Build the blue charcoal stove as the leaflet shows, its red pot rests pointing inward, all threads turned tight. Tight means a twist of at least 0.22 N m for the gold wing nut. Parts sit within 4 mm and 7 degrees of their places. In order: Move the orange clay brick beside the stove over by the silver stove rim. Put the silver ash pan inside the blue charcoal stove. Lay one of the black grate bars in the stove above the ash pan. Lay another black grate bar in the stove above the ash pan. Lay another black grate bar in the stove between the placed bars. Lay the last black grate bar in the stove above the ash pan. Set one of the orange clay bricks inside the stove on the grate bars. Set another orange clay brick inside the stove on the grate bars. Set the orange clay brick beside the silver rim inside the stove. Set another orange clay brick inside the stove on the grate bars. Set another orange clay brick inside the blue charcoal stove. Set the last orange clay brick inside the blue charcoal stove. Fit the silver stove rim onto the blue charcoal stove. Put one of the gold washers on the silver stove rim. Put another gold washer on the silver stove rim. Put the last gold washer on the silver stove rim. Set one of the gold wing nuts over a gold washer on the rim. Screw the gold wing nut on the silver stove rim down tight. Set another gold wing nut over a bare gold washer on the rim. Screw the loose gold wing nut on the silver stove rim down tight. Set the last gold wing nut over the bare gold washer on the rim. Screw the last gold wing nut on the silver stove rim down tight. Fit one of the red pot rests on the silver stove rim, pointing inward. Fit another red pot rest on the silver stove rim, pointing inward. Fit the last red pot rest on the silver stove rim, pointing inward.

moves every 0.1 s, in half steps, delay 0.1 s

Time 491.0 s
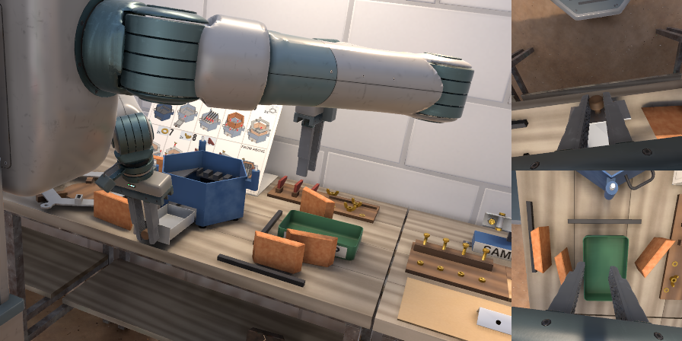C521 R540607531500600500546500589040e574536453 L456644502510596525407500537021e405558554

L505496519
hold
hold
hold
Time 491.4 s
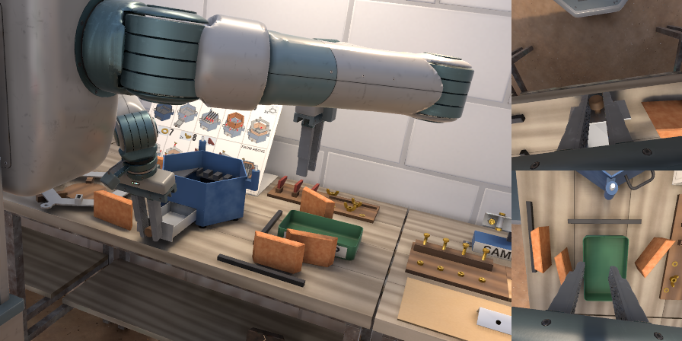C521 R540607531500600500546500589040e574536453 L457644505510596525407500537021e404557555

hold
L505498519
L516500541
L525500568
L532500585
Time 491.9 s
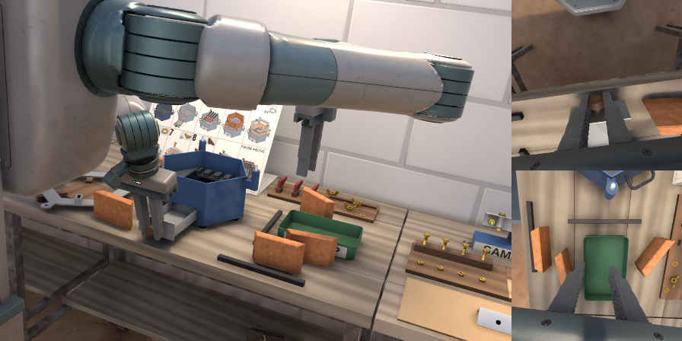C521 R540607531500600500546500589040e574536453 L458644507510596526407500537021e403556556

L534498592
L534498594
L529498581
R498498499 L522498564
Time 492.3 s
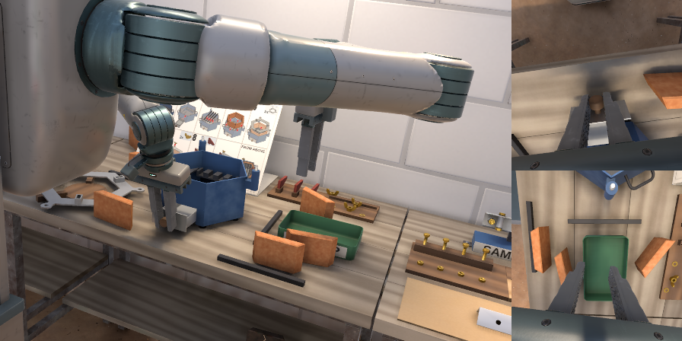C521 R540607531500600500546500589040e574536453 L463644521510596525407500537021e398552559

L516498550
L513498538
L511500530
L509500525
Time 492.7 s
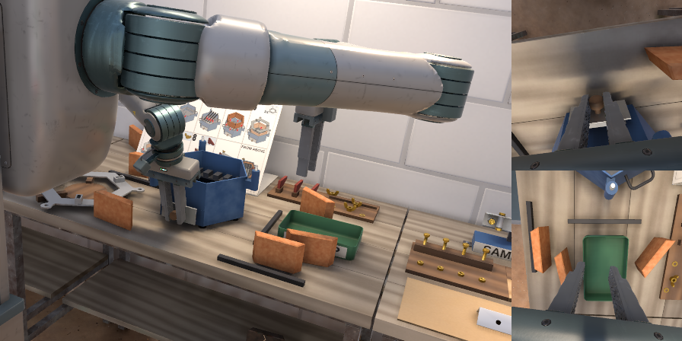C521 R540607531500600500546500589040e574536453 L467645530510596525407500537021e396550560

L505500517
hold
hold
hold
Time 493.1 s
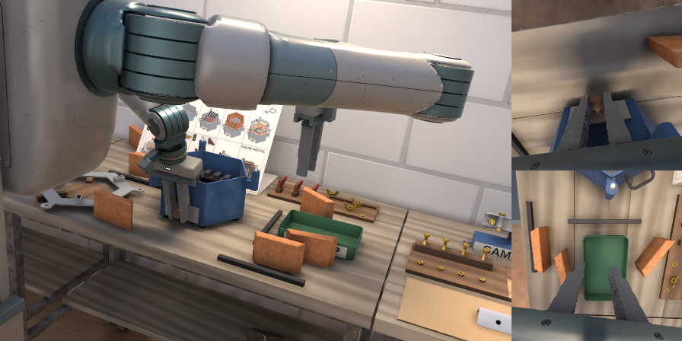C521 R540607531500600500546500589040e574536453 L468645533510596525407500537021e396549560

hold
R498498499500500500490 L499498504502498499515
hold
hold
